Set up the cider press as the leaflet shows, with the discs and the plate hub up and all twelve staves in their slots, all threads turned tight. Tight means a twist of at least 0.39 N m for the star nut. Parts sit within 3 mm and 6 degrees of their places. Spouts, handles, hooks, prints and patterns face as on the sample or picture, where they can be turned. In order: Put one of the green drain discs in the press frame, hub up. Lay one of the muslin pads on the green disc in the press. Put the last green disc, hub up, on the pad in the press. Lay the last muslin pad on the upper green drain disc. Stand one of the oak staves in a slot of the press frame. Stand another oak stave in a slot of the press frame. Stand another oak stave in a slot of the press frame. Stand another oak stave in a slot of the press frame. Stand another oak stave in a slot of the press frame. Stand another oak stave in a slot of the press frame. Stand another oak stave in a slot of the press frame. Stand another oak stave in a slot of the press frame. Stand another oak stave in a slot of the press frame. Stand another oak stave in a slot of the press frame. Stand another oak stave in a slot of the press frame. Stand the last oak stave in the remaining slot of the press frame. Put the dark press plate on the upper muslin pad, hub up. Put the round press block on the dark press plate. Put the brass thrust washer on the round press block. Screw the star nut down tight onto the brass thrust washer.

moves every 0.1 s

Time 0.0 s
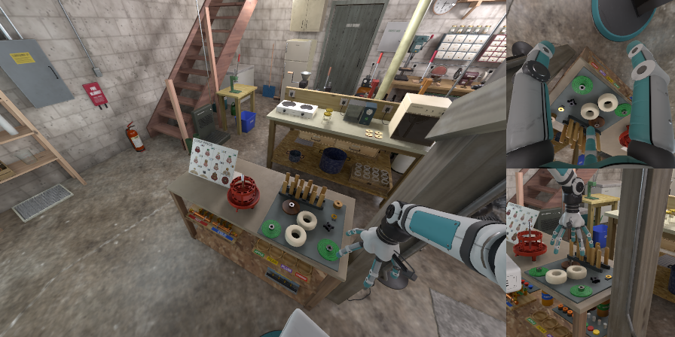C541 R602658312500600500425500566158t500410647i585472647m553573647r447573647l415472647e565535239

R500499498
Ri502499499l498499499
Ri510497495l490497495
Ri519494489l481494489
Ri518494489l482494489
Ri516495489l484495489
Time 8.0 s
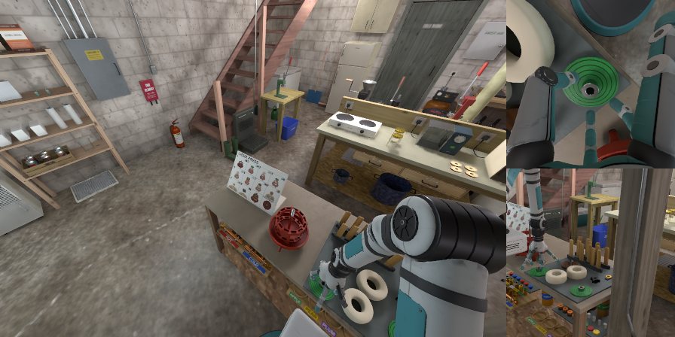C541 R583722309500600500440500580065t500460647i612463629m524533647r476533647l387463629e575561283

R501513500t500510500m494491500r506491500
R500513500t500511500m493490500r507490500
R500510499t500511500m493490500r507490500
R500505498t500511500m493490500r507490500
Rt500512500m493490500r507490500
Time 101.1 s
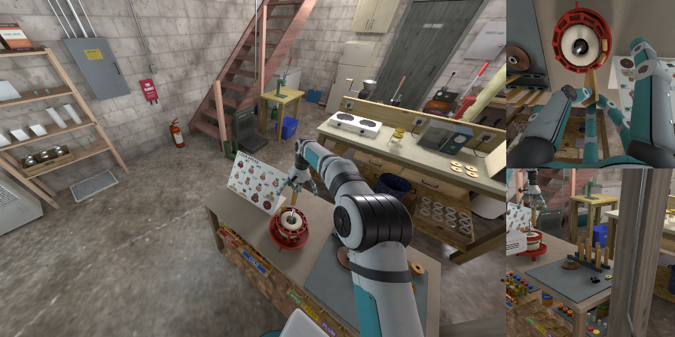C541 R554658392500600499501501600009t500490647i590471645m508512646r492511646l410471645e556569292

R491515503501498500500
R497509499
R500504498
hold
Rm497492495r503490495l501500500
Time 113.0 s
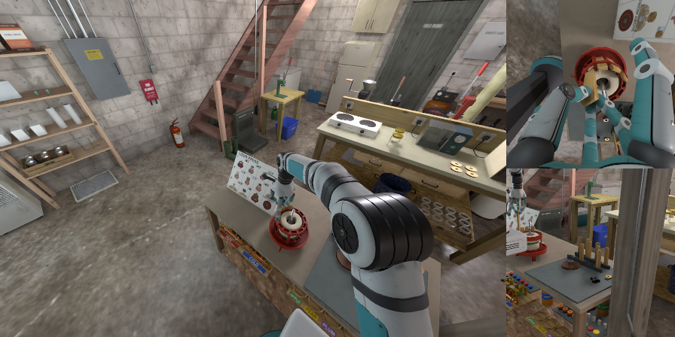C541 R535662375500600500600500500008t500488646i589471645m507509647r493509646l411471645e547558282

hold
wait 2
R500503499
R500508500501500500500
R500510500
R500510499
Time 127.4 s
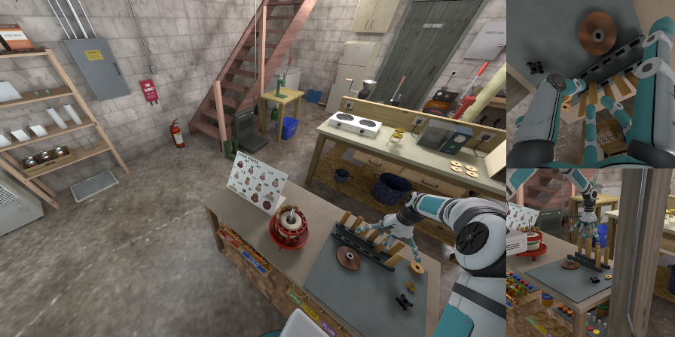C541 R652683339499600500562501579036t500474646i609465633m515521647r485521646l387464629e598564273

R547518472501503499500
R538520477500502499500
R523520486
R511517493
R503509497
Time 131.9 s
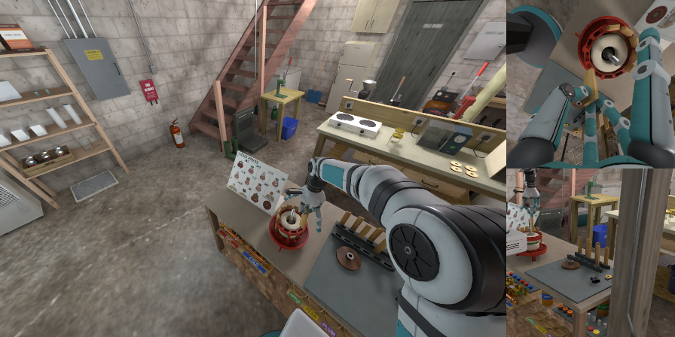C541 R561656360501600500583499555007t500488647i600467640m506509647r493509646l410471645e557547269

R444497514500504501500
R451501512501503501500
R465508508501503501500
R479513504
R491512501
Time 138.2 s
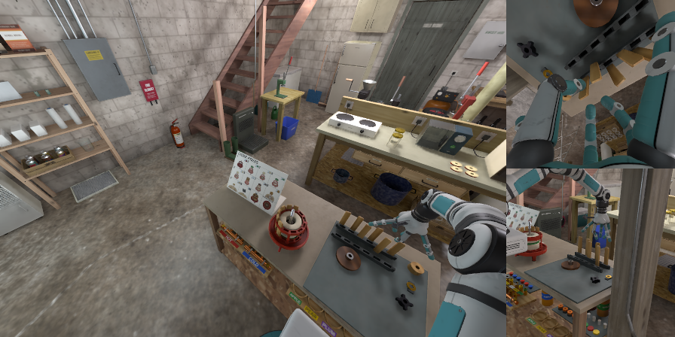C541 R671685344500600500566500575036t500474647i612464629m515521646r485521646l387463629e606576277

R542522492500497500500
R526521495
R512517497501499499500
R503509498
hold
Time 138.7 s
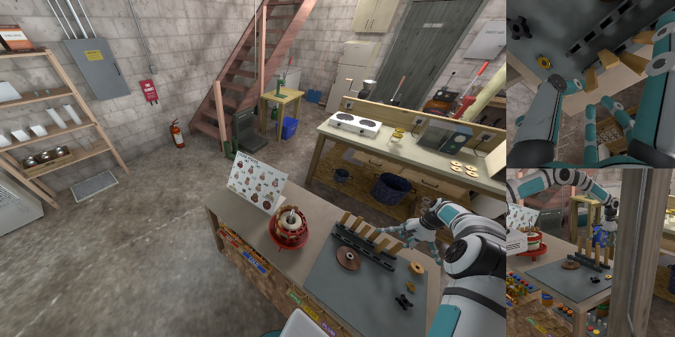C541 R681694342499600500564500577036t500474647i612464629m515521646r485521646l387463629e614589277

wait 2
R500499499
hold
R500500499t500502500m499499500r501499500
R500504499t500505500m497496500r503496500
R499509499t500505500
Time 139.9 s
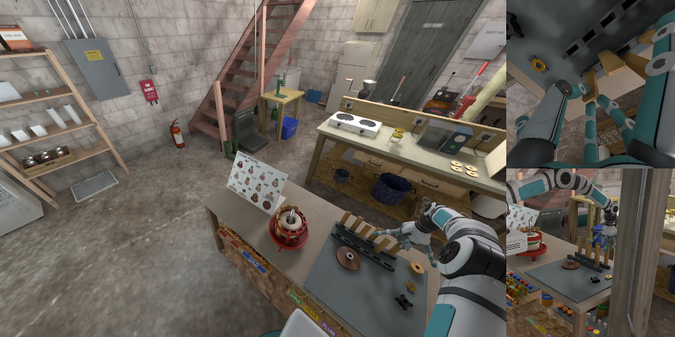C541 R681702343500600500564500576019t500483647i612464629m510514647r490514647l387463629e615593279

Rt500505500m497496500r503496500
Rt500506500m497496500r503496500
Rm497496500r503495500
Rt500503498m499498498r501498498
R500498498t500507495i497501503m497495496r504495496l502501501
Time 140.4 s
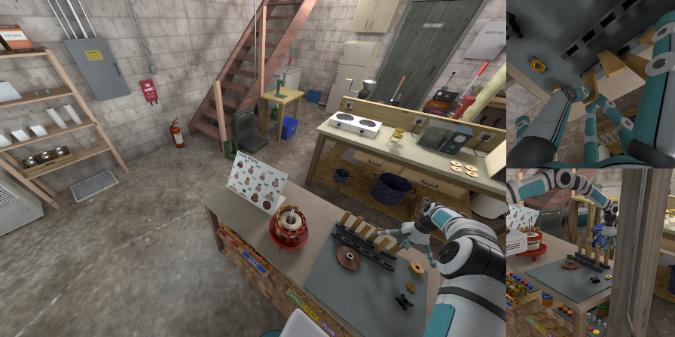C541 R681702343500600500564500576010t500488648i612464629m508511648r492511648l387463629e615593279

R500492498t500511493i494501505m495492494r505492494l505502504
R500484499t500512493i494502505r506491494l506502505
R500476499i494502505m495492495l506502505
R499470499i494502505l506502505
R498459499i494502505l506502505
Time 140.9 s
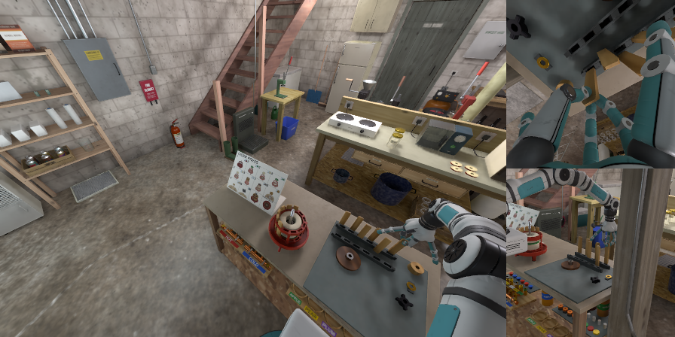C541 R681693343500600500564500576008t500489646i605466636m507511646r493511646l395466635e614588277

R496448500i494502504l506502504
R490441502499501500500i494502504r505491495l506502504
R483440505i493502504l506502504
R475444508500502500500i493502504l507502504
R467449510500503500500i494502504l507502504
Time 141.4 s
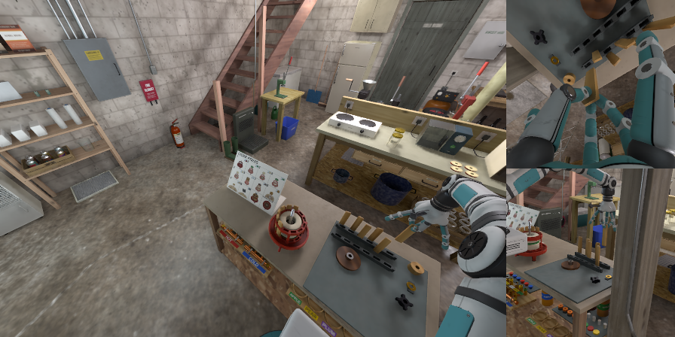C541 R674663345500600500566500575008t500489647i596469642m507511646r493511647l404468642e606572274

R458457513500504500500i495502503
R452465516500504500500l504502502
R447474518500504501500i499500500
R444482519500505501500i499500500l502501501
R443490519500505501500
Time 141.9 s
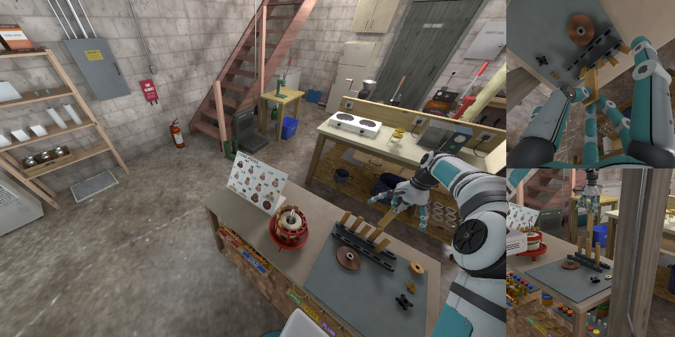C541 R648646355501600500572500570008t500489647i591470644m507511646r493511647l410471645e591559273

R442495519500505500500i498501501r504491494l501500500
R442499519500505500500
R442502519500505501500
R443505519500505501500
R442507519500505500500
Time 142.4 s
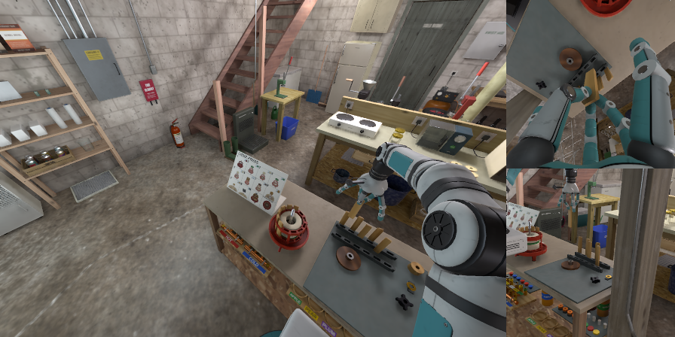C541 R616647367501600499578500562008t500489647i589471645m507511646r493510646l411471645e578556276

R442507519501505500500
R442507519501505501500
R443509519500505501500
R444510519500505500500
R446512518501505500500
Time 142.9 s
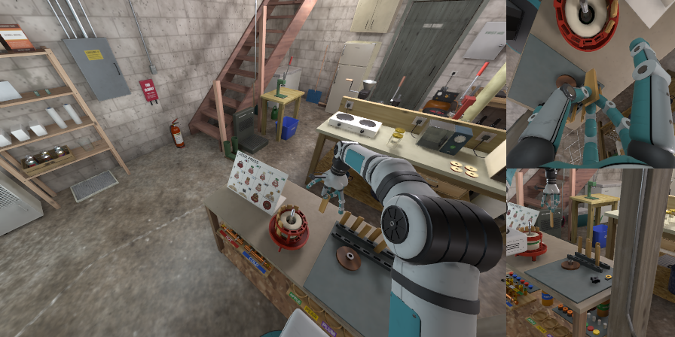C541 R588651377501600499583500555008t500489647i589471645m507511646r493510646l411471645e567559282

R451514515501505501500m496492495r504491495
R464515511
R478516506500502501500
R490513502
R497508500
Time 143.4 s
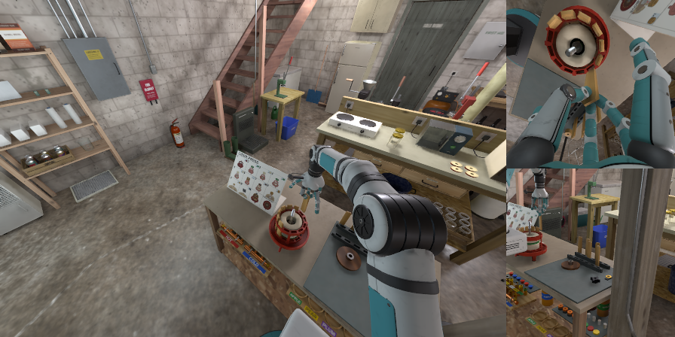C541 R568660384500600499587500550008t500489647i589471645m507511646r493510646l411471645e561564288

R500504498501500500500
hold
hold
hold
Rm497492496
hold
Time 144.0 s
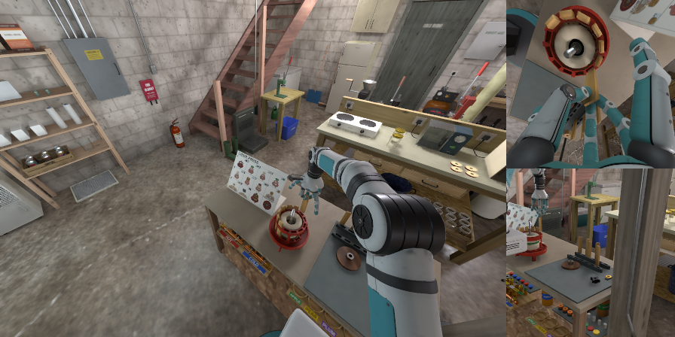C541 R568662384500600500587500550008t500489647i589471645m507511646r493510646l411471645e561564288

hold
hold
R500502498500500501500
R499506498499499501500
R500509498
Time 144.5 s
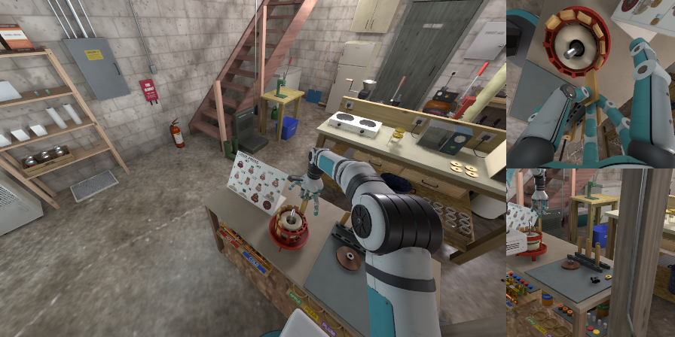C541 R568664384499600499586501550008t500489647i589471645m507511646r493510646l411471645e561565289

R500510498
R500515498
R500522499
R501529499
R502532499
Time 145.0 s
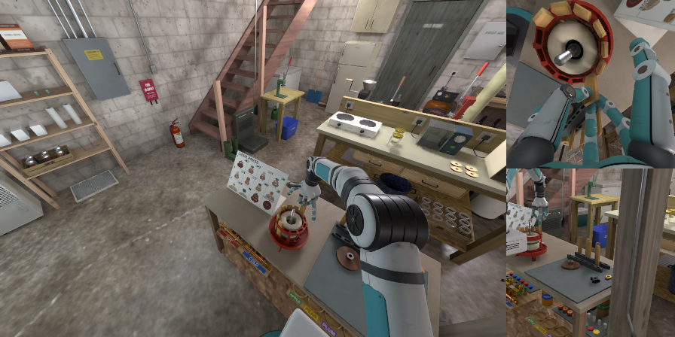C541 R568676384499600499586501550008t500489647i589471645m507511646r493510646l411471645e561569292

R501532498
R500529498
R500522498
R500516499
R501512499
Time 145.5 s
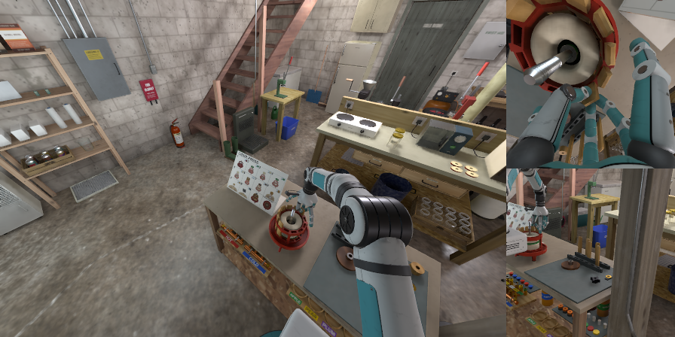C541 R568689384499600499586501550008t500489647i589471645m507510646r493510646l411471645e562575296

R500511498
R500506498
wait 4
Rt500506497m499496498r502496498
Rt500501500m500499500r500499500
Rt500499500m500501500r500501500
R501498499m501501500r499501500
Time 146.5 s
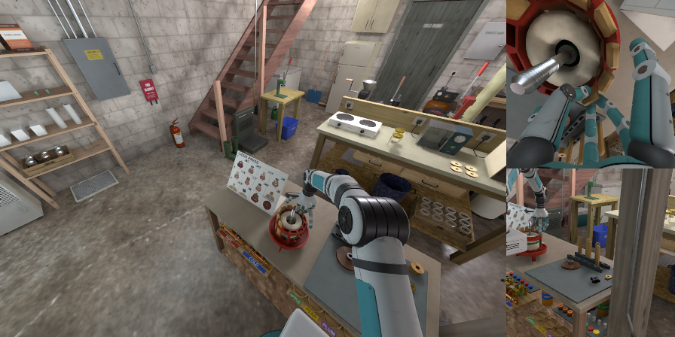C541 R568692384499600499586501550011t500487647i589471645m508512647r492511647l411471645e562577297

R500494499t500499499
R500488499t500499499m501501499r499501499
R500481499t500495500i502499499m503504500r497504500l498500499
R501477498t500490499i512496493m505507500r495506500l489496494
R507475495t500488500i513496492m507509501r493509501l484495491
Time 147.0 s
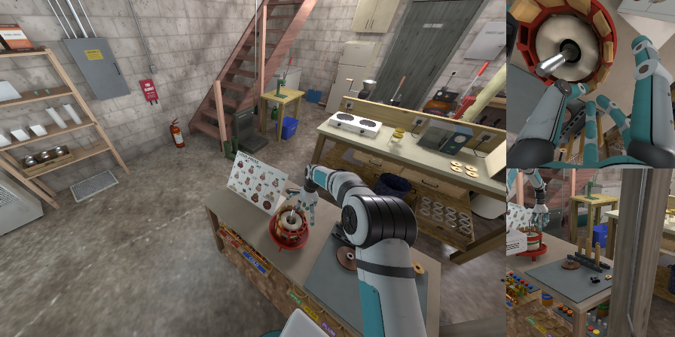C541 R569684384499600499586501550023t500480646i595469642m511516646r489516646l405469642e562573295

R517476492i513496492
R532481487500498500500i512496491m503504500r497504500l488496491
R545486483500497500500t500499500i510496492m501501500l491497492
R554491480500497500500i508497493
R557495478500497500500
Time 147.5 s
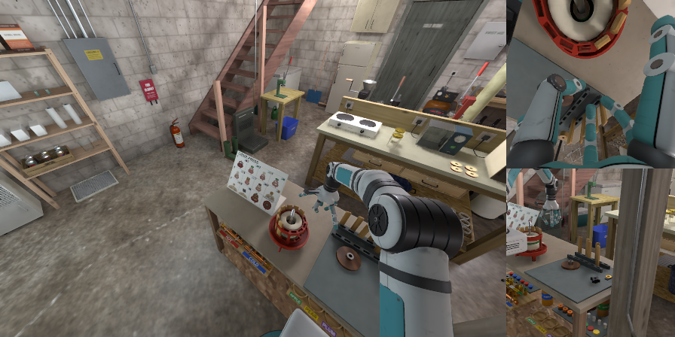C541 R590676376499600499584501554036t500474646i610464631m515521646r485521646l389464630e569566289

R559499478500496500500i503499497l498499498
R559501478500496500500
R559502478500496499500
R559503477500497499500
R559505477500497499500
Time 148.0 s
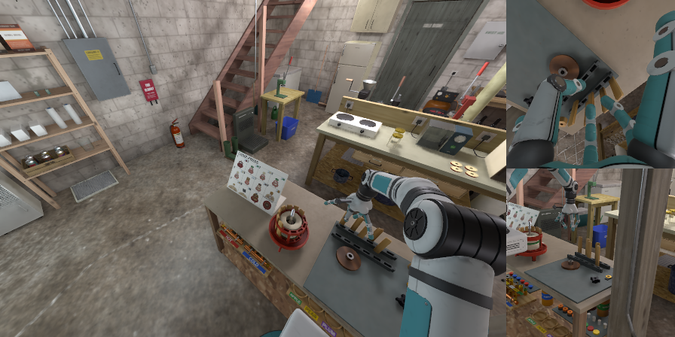C541 R622678365499600499580501560036t500474646i612463629m515521647r485521646l388463629e583566284

R559506478500497499500
R558507478500496499500l499500500
R558508478500496500500
R557511478501497500500
R556515479501497499500
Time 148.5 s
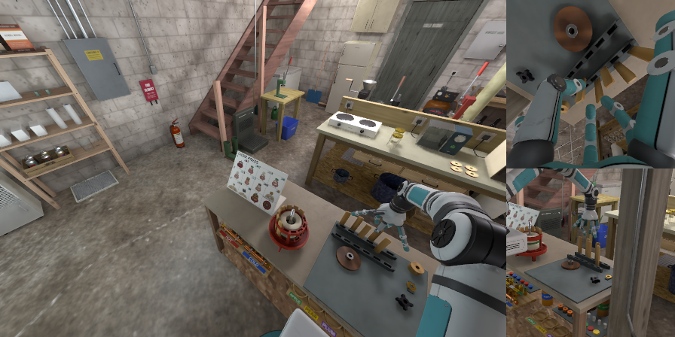C541 R653683353499600500576500565036t500474646i613463629m515521647r485521646l387463629e598572281

R548519482500497499500
R538521485500498499500
R523520490
R510516495500499499500
R502509498
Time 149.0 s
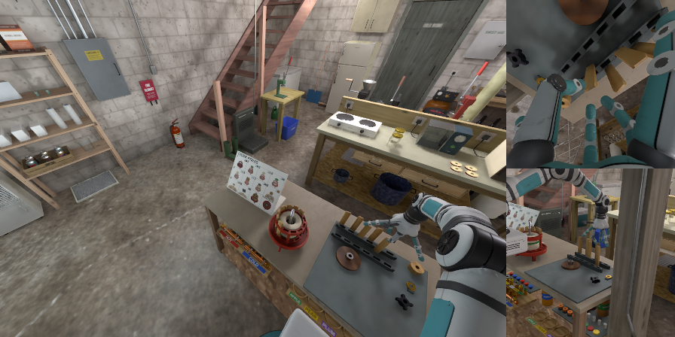C541 R668694348500600500574500567036t500474646i613463629m515521647r485521646l387463629e608583280

hold
hold
hold
R499504499501501500500t500501500m499499500r501499500
R498510498501502500500t500505500m497496500r503496500
R498515498
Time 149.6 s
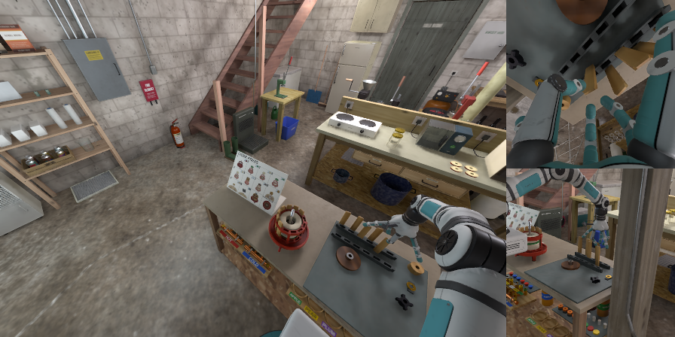C541 R667696348500600500575499566033t500475646i613463629m514520647r486520646l387463629e608584281

R499515499500501500500t500505500m497496500r503496500
R500511499t500505500m497496500r503496500
R500507498t500505500m497496500r503496500
R500503498t500505500m497496500r503496500
Rt500505500m497496500r503496500
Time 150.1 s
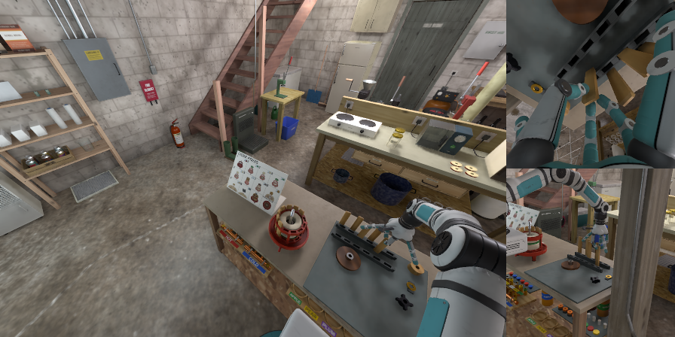C541 R667702348500600500575500566018t500483647i613463629m510514647r490514647l387463629e609587282

Rt500505500m497495500r503496500
Rt500505500m497495500r503495500
Rt500505500m497495500r503495500
R499498499t500501499m499498499r501498499
R499492499t500505496i499500501m497496496r503496496l502501501
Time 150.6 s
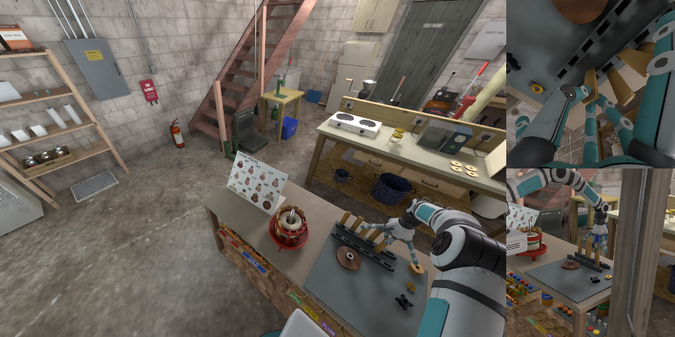C541 R667702348500600500575500566010t500487648i613463629m508510648r493510648l387463629e609587282

R500484499t500510493i497501503m495493494r505493494l505502504
R500476498t500512493i494502505m494492494r506492494l506502505
R498473498i494502505l506502505
R491470500i494502505r505493495l506502505
R481469501500499501500i494502505l506502505
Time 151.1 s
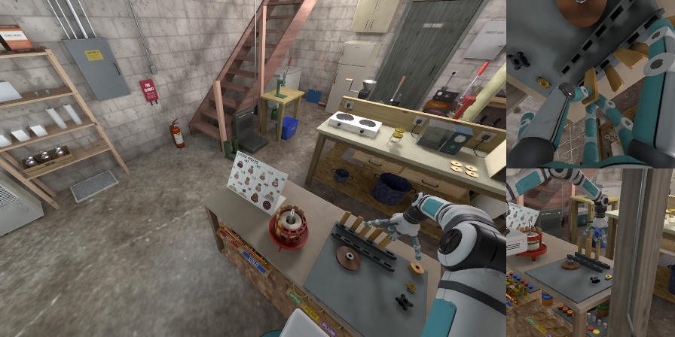C541 R666692348501600500575499566008t500488646i607465634m507510646r493510646l394466634e606579279

R466469502500497501500i494502504r505492495l506502504
R453470502500496500500i494502504l506502504
R444473503500496500500i494502504l507502504
R441475504499496500500i494502504m495492495l507502504
R441478504499495500500i494502504l507502504
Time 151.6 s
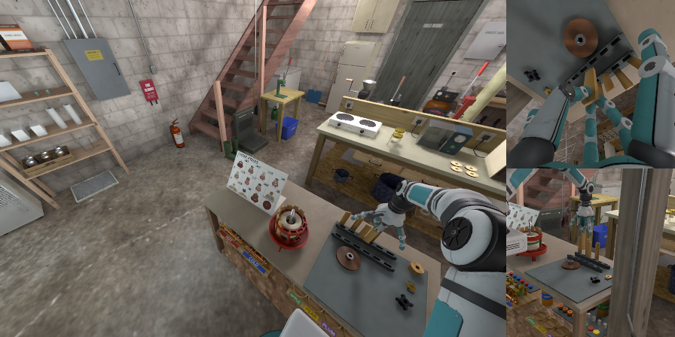C541 R644676350500600500572499570008t500488646i599468640m507510646r493510646l403469641e591562276

R441479504500495501500i493502504l507502503
R440481504500495501500i493502504l505502503
R440481504500496501500
R439482504500496501500
R439483504500495501500
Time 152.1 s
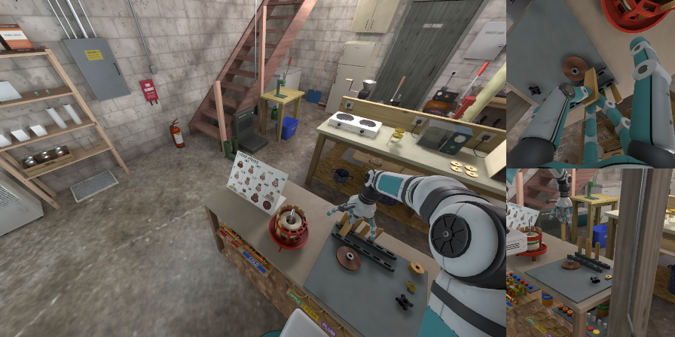C541 R608665354500600500565500576008t500488646i590471645m507510646r493510646l410471645e575551271

R439484504500495501500
R440484504500495500500
R439485504500495500500
R438486504500495501500
R438488503500495501500
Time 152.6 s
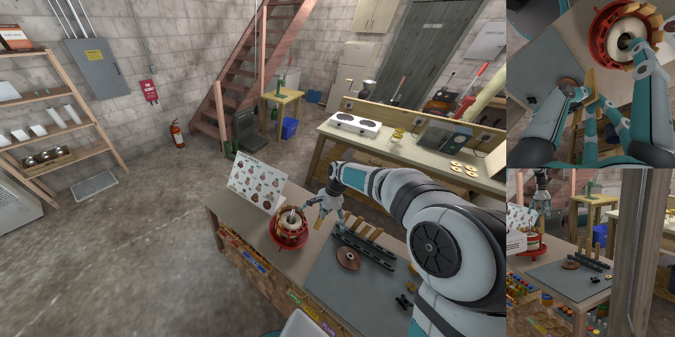C541 R574657357501600500557500582008t500488646i589471645m507510646r493510646l411471645e562546268

R439490504500496501500
R443495504500496501500
R450501503500496501500
R464508501500497501500
R478513500
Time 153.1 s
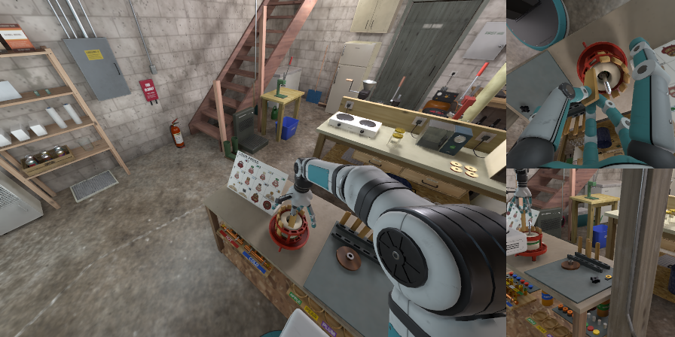C541 R547657360500600500551500586008t500488646i589471645m507510646r493510646l411471645e553547269

R490513500500499500500
R497509499
R500504498
R501500498501500501500
Rm496491495r504492495
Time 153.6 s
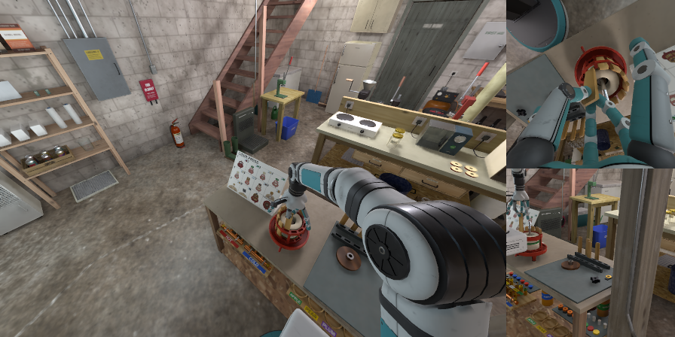C541 R544661360500600500550500587008t500488646i589471645m507510646r493510646l411471645e551548271

hold
R500499499
hold
hold
R500503499
R500507499
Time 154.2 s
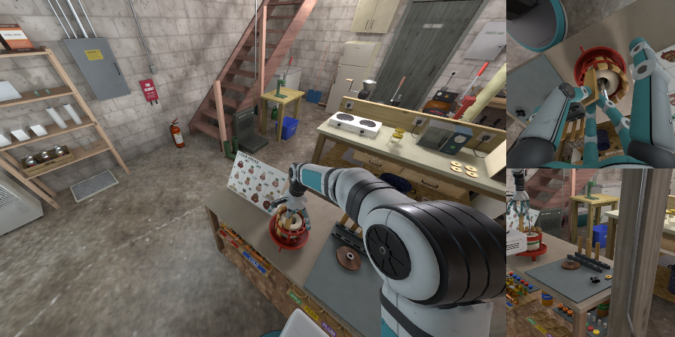C541 R544662360500600500550500587008t500488646i589471645m507510646r493510646l411471645e551548271

R500509499
R500510498
R501516498
R501523498
R501529498
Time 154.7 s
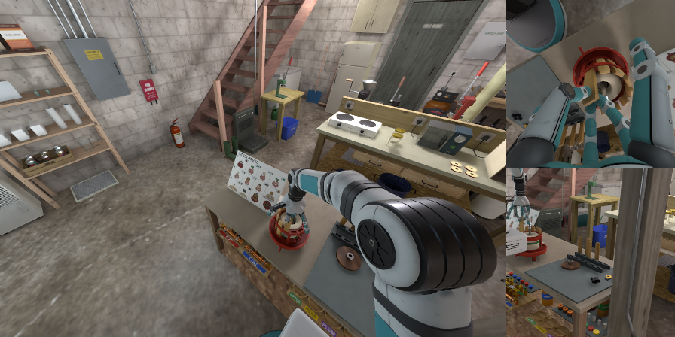C541 R544671360500600500550500587008t500488646i589471645m507510646r493510646l411471645e551551275

R500532498
R500532498
R500529498
R500522499
R500516499
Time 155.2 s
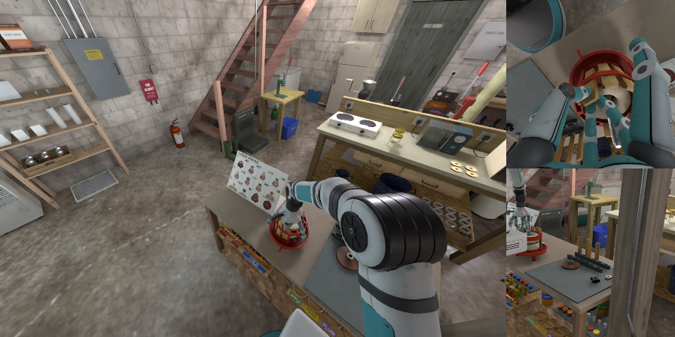C541 R544687360500600500550500587008t500488646i589471645m507510646r493510646l411471645e551558282

R500512499
R501511498
hold
R500501498
hold
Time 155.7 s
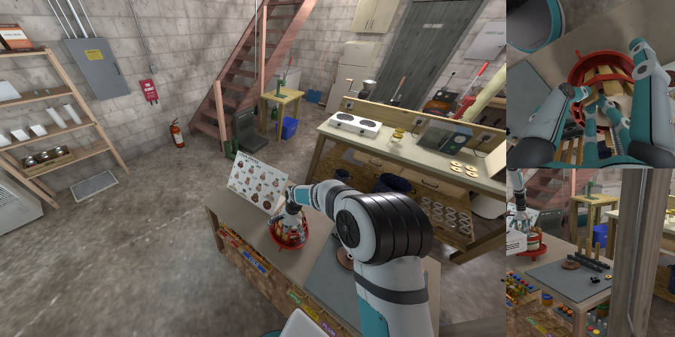C541 R544692360500600500550500587008t500488646i589471645m507510646r493510646l411471645e550560284

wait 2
Rt500505497m498496498r502496498
Rt500499500m500499500r500499500
Rm500501500r500501500
R500498499m501501500r499501500
R500494499t500500499
R500489499t500499499m501501499r499501499
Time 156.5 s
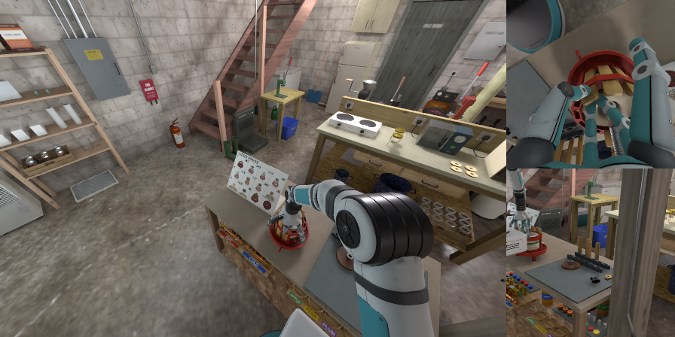C541 R544691360500600500550500587011t500486646i589471645m508511647r492511647l411471645e550560284

R501483498t500495499i502500499m503504499r497504499l498499499
R501477498t500491500i512496493m505507500r495507500l488496493
R504465499t500489501i513496492m507509501r493509501l487496492
R510455501i513496492l487496492
R520457503500501500500i512496491l488496491
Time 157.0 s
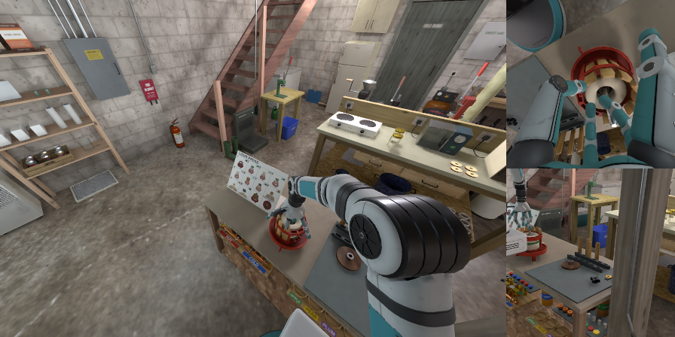C541 R546676360500600501550500587032t500475647i601467639m514519647r486519646l399468639e552553277

R530466504t500499500i510497492l490496492
R542477506499502500500i508497493l492497493
R552487508500502499500
R557498509500502499500i503499497
R559505509500503500500
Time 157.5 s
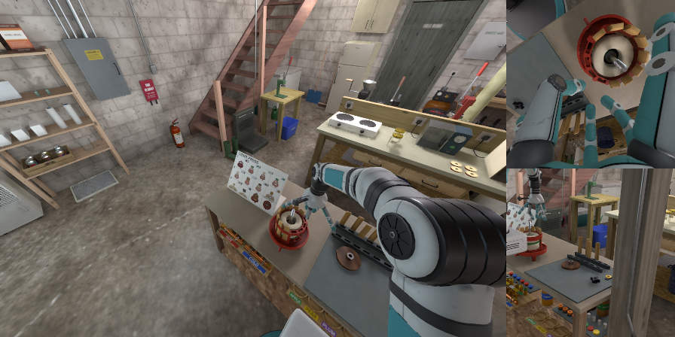C541 R566665364500600500552500585035t500474647i611463630m515521647r485521647l389464630e561552276

R559509510500503500500l499500499
R559511509500502499500
R559512509500502499500
R559512509501502500500
R559512509501502500500
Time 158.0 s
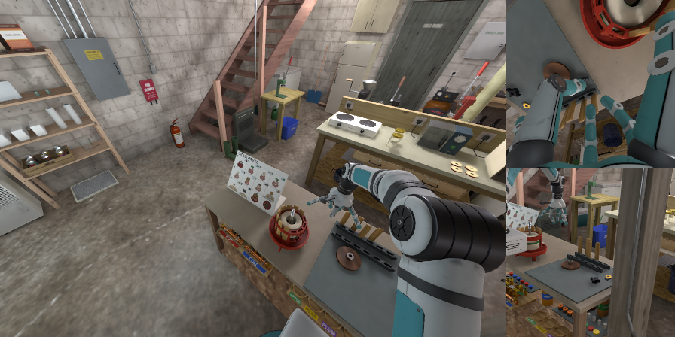C541 R602672370499600500556501583036t500474647i612463629m515521647r485521647l387464629e575562283

R558513509500503499500
R558514509
R557516509501502499500
R557518508501502499500
R554521508501502499500
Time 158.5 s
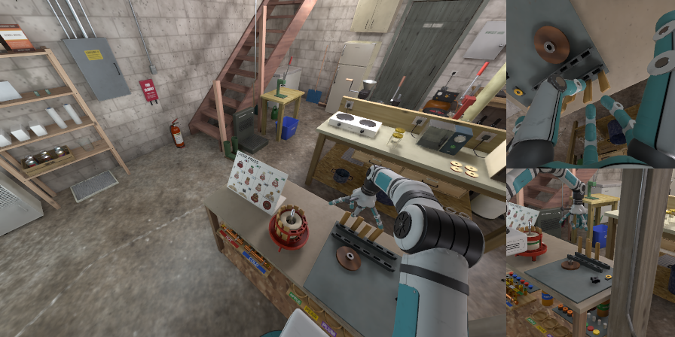C541 R633681375500600500560500580036t500474647i612463629m515521647r485521647l387464629e590580290

R546524507501502500500
R536525505500502500500
R522522502
R509517500
R502508499501500499500
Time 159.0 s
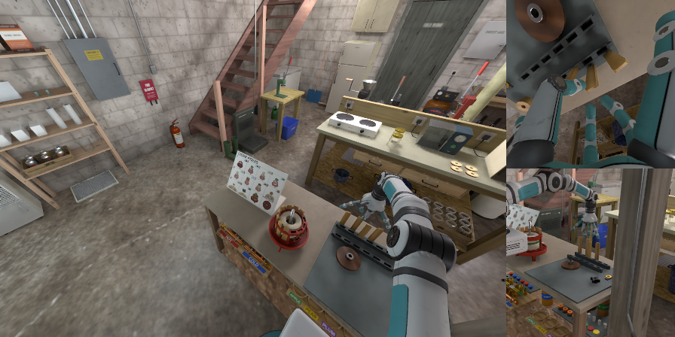C541 R649693378499600499562501579036t500474647i612463629m515521647r485521647l387464629e599601294

hold
hold
hold
R500504500500501500500t500502500m498498500r501498500
R499510500500502500500t500505500m496495500r503496500
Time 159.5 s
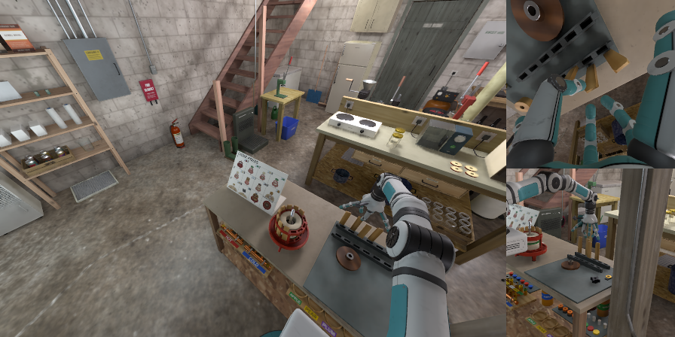C541 R650695378500600500562500578035t500474647i612463629m515520647r485521647l387464629e599602294

R499515500r503496500
R500514499501501500500t500505500m496495500r503496500
R500512498t500505500m496495499r503496500
R500506498t500505500m496495499r503496500
R499502498t500505500m496495500r503495500
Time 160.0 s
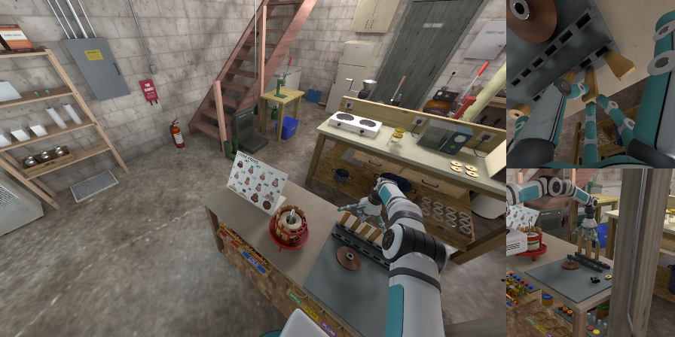C541 R649702379500600500564500577019t500482647i612463629m510513647r489515647l387464629e600606295

Rt500505500m497496500r503495500
R500499499t500505500m497496500r504495500
Rt500505500m497495500r504495500
Rt500500499m499499499r504495499
R500498498t500504497i500500501m497496497r503496497l501500501
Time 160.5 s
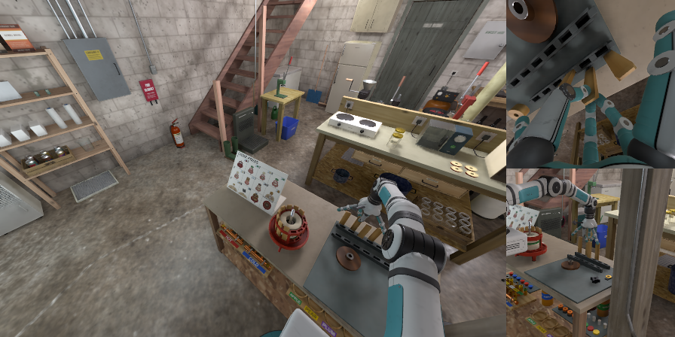C541 R649702379500600500564500577009t500486648i612463629m507510648r493510648l387464629e600607295

R500492498t500509495i498501502m495493495r504494495l503501503
R500484498t500513493i494502505m493491494r505493494l506502505
R499476498i494502505m494492494l506502505
R499470498i494502505m494491494r506492494l506502505
R498458498500501500500i494502505l506502505
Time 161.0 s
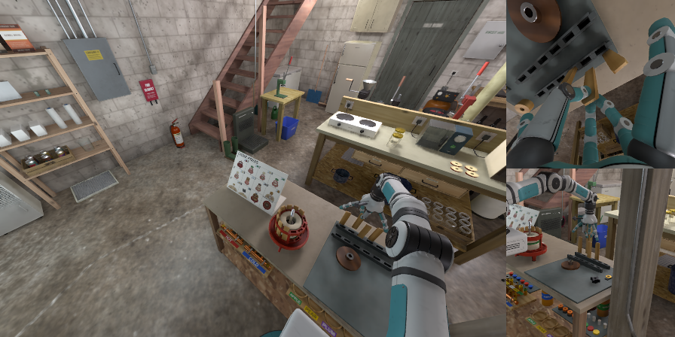C541 R649693379500600500564500577007t500488646i607465634m506509647r493509647l394466634e599601294

R496448498i494502505m495491494l506502504
R490441498500503500500i494502504l506502504
R484441497500505500500i494502504l506502504
R475444496500508500500i494502504r505492495l507502504
R466450496499511500500i493502504l507502504
